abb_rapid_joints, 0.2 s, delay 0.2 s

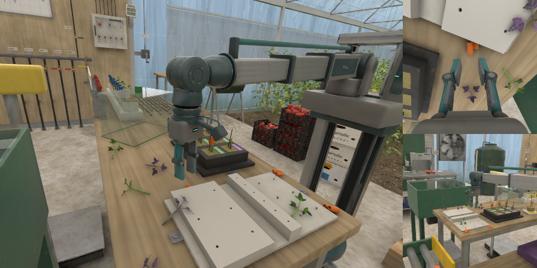R joints -9 87 207 206 2 -88 -105, 908 141 911, -2 3 -100, 92 40 0, 30. Torso joints 695. Camera 1099 543 1174, -46 -81 -35, -88 47 7
MoveAbsJ [-8.9,87.0,206.8,205.9,1.8,-87.5,-104.8], vmax, fine, tool0;
g_MoveTo 30.1;
Set_torso [694.7];

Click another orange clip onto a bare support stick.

MoveAbsJ [-9.0,86.4,207.5,206.6,1.8,-86.9,-105.5], vmax, fine, tool0;
g_MoveTo 24.1;
